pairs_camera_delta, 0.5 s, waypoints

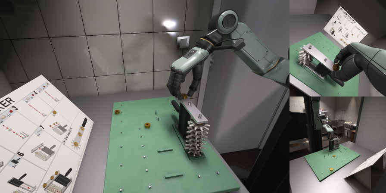R 150 -12 515, 4 89 46, -97 14 -19, 29, tips 19 32 149, 31 79 150, 8 80 150, -14 49 79. Base. Camera 422, -4 -89 -46

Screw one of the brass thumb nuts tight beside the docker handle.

position x=-1 y=+0 z=+0 rotation rx=-1.9 ry=-35.2 rz=-18.3 grip=+1 thumb thumb_x=+0 thumb_y=+0 thumb_z=+0 index index_x=+0 index_y=+0 index_z=+0 middle middle_x=+0 middle_y=+0 middle_z=+0 ring ring_x=+0 ring_y=+0 ring_z=-1
